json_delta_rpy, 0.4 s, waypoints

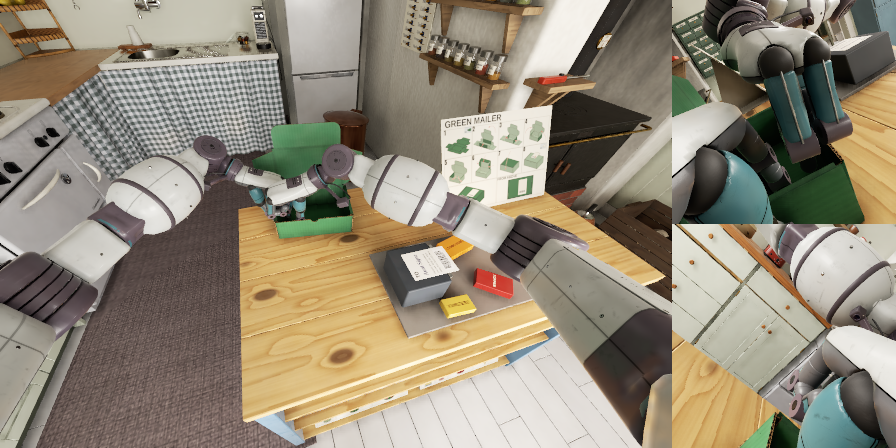R 763 31 70, 17 34 -92, -2 94 34, 36, tips 20 -5 153, 30 52 80, 8 50 80. L 813 19 50, -17 -26 -95, 11 95 -28, 21, tips 19 -29 156, 28 -76 157, 7 -66 155. Base. Head -13 45. Camera 221 -18 572, 69 -16 -71, -22 -97 0

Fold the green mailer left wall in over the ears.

{"right": {"position": {"x": 0.8, "y": -5.2, "z": 4.0}, "rotation": {"roll": 0.0, "pitch": 0.0, "yaw": 0.5}, "thumb": {"thumb_x": 0.1, "thumb_y": -0.5, "thumb_z": -0.1}, "index": {"index_x": 0.0, "index_y": 0.0, "index_z": 0.1}, "middle": {"middle_x": -0.2, "middle_y": 0.7, "middle_z": -0.2}}, "left": {"position": {"x": -0.2, "y": -0.2, "z": -1.4}, "rotation": {"roll": -0.3, "pitch": 0.1, "yaw": 0.1}, "grip": 0.04, "thumb": {"thumb_x": 2.8, "thumb_y": -21.0, "thumb_z": -3.9}, "index": {"index_x": 2.0, "index_y": 12.8, "index_z": -3.0}, "middle": {"middle_x": -0.9, "middle_y": 1.9, "middle_z": -1.0}}, "base": {"forward": 0.0, "left": 0.1, "turn_left": 0.0}}
